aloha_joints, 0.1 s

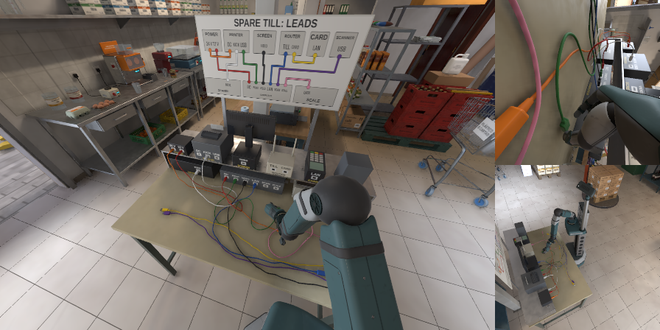R joints -41 44 123 -47 -64, 503 348 23, 77 -5 -64, 7 100 0, 18, tips 15 23 124, 15 70 126, 6 43 73. Torso joints 657. Base. Head 32 42. Camera 11 218 766, 63 40 -67, 54 -84 0
[-0.708, 0.773, 2.150, -0.814, -1.110, 0.19, 0.015, 0.023, 0.124, 0.015, 0.070, 0.126, 0.006, 0.043, 0.073, 0.657, 0.000, 0.000, 0.000, 0.565, 0.734]

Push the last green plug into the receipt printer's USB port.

[-0.704, 0.684, 2.153, -0.687, -1.030, 0.18, 0.015, 0.023, 0.124, 0.015, 0.070, 0.126, 0.006, 0.043, 0.074, 0.657, 0.000, 0.000, -0.001, 0.564, 0.734]
